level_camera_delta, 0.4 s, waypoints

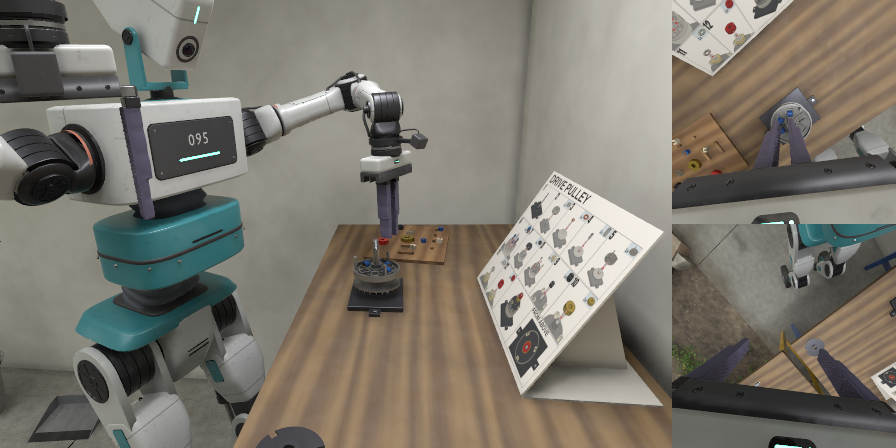R -276 113 418, 0 100 1, 82 -1 57, 128. L 103 293 877, 3 100 -2, -63 0 -78, 15. Camera 1273, -1 30 95, 100 5 0

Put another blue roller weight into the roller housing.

R500499501500500500500 L536513587492479487514
